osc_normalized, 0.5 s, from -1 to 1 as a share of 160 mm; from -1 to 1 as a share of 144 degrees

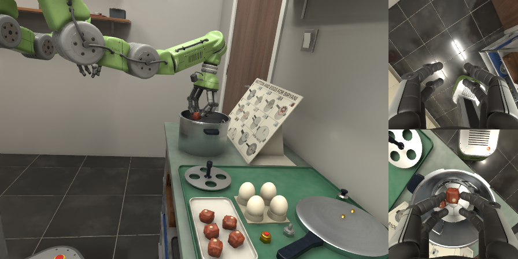R 562 -257 153, -16 -1 -99, -8 100 0, 24, tips 18 -20 146, 18 20 146, -18 19 146, -18 -18 146. L 465 436 192, 19 7 -98, 33 -94 0, 40, tips 18 28 147, 18 -28 146, -18 -28 146, -18 28 146. Base. Camera -147 -869 409, 70 63 -33, 69 -72 10

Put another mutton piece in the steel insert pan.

[0.001, 0.004, -0.311, -0.001, 0.001, -0.002, 0.85, 0.000, 0.000, 0.000, 0.000, 0.000, 0.000, 0.000, 0.000, 0.000, 0.000, 0.000, 0.000, -0.002, -0.001, 0.001, 0.000, 0.000, 0.000, 0.36, 0.000, 0.000, 0.000, 0.000, 0.000, 0.000, 0.000, 0.000, 0.000, 0.000, 0.000, 0.000, 0.000, 0.000, 0.000]
